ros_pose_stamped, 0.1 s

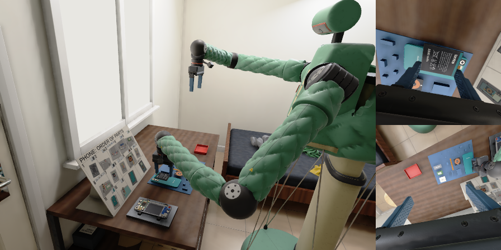R 681 81 504, 0 0 -100, 0 100 0, 110. L 729 334 72, 1 -8 -100, 99 12 0, 71. Camera 262 1160 720, 36 -86 -36, -91 -41 6
right_pose: {position: {x: 0.6810, y: 0.0811, z: 0.5040}, orientation: {x: 0.000, y: -1.000, z: 0.001, w: 0.001}}
right_gripper: {position: 0.1100}
left_pose: {position: {x: 0.7287, y: 0.3342, z: 0.0719}, orientation: {x: 0.663, y: 0.747, z: -0.027, w: 0.031}}
left_gripper: {position: 0.0709}

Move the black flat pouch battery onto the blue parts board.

right_pose: {position: {x: 0.6813, y: 0.0809, z: 0.5038}, orientation: {x: 0.000, y: -1.000, z: 0.001, w: 0.001}}
left_pose: {position: {x: 0.7452, y: 0.2894, z: 0.0675}, orientation: {x: 0.664, y: 0.747, z: -0.026, w: 0.031}}
left_gripper: {position: 0.0549}
